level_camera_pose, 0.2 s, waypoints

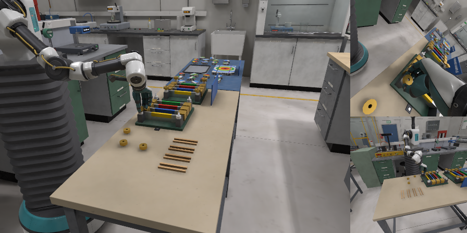R -168 448 1038, 0 100 0, 5 0 100, 23, tips 15 30 124, 21 68 125, 3 67 125, -12 63 122, -28 66 110. Base. Camera 1381, -1 43 90, 100 1 0
R458612509500600500505500600023t500500500i500500500m500500500r500500500l500500500 B500500500

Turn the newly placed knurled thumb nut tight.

R458612510500600499532501595008t503525491i499483495m501492498r500499500l501498500
